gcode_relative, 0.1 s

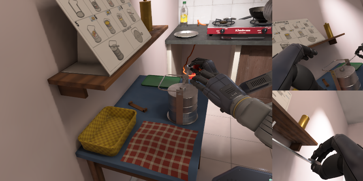R 410 -195 171, 89 -43 -16, 9 -19 98, 4, tips 15 36 124, 24 53 125, 5 56 125, -10 41 58, -21 41 52. L 294 213 272, 35 -69 -64, -59 37 -72, 96, tips 15 12 123, 21 -106 124, 4 -106 125, -13 -107 122, -28 -104 102. Base. Camera 289 751 590, 37 -78 -50, -92 -38 -10

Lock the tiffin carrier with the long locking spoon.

T1 G91 G1 X-0.5 Y13.9 Z-0.7 A0.0 B0.0 C0.0 S0.0
